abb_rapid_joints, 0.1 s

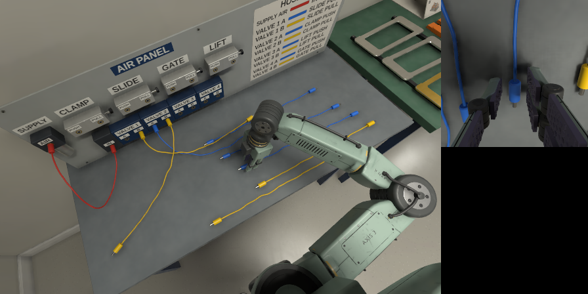R joints 89 93 -76 123 108 -94 -51, 576 -141 34, 0 18 -98, -100 5 0, 28. Torso joints 600. Base. Camera 338 38 753, 42 -15 -89, -48 -88 -8
MoveAbsJ [89.0,92.7,-75.7,122.9,108.3,-94.4,-51.0], vmax, fine, tool0;
g_MoveTo 27.8;
Set_torso [600.1];
Set_base [0.0,0.0,0.0];

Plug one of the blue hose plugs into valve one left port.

MoveAbsJ [89.1,91.9,-77.0,123.4,106.9,-93.6,-51.0], vmax, fine, tool0;
Set_base [-0.1,0.0,0.0];
